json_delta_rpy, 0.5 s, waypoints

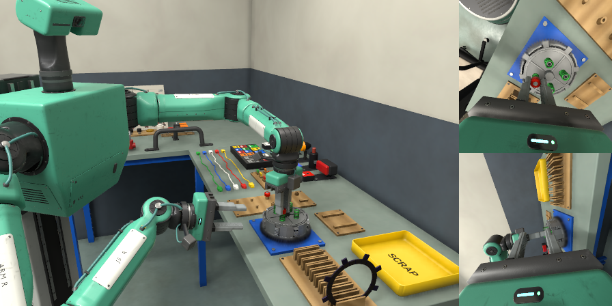R 535 5 147, 85 50 -16, -14 -8 -99, 40. L 627 161 103, 0 0 -100, 54 84 0, 21. Base. Camera 714 -750 585, -25 91 -33, 97 26 0

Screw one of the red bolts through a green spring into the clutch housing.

{"right": {"position": {"x": -0.1, "y": 0.7, "z": -0.2}, "rotation": {"roll": -0.5, "pitch": 0.4, "yaw": 0.5}}, "left": {"position": {"x": 0.0, "y": -0.6, "z": 0.9}, "rotation": {"roll": -0.1, "pitch": 0.0, "yaw": -0.1}, "grip": 0.28}, "base": {"forward": -0.1, "left": -0.1, "turn_left": 0.0}}
